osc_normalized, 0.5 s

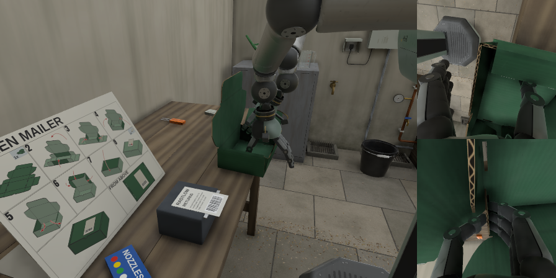R 552 -110 52, 52 -2 -86, 7 100 2, 0, tips 0 -7 141, 23 10 146, 0 10 146, -23 10 146. L 455 67 29, -14 1 -99, 99 5 -14, 126, tips 0 73 146, 23 -74 147, 0 -74 147, -23 -74 147. Base. Camera 384 833 460, 31 -85 -43, -94 -34 -1

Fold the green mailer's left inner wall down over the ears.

[-0.003, 0.002, 0.014, 0.000, 0.000, 0.000, 0.96, 0.000, -0.012, 0.002, 0.000, 0.007, 0.002, 0.000, 0.014, -0.008, 0.000, 0.016, -0.007, 0.002, 0.000, -0.001, 0.000, 0.000, 0.000, -1.00, 0.000, 0.014, -0.006, 0.000, 0.000, 0.000, 0.000, 0.000, 0.000, 0.000, 0.000, 0.000, 0.000, 0.000, 0.000]
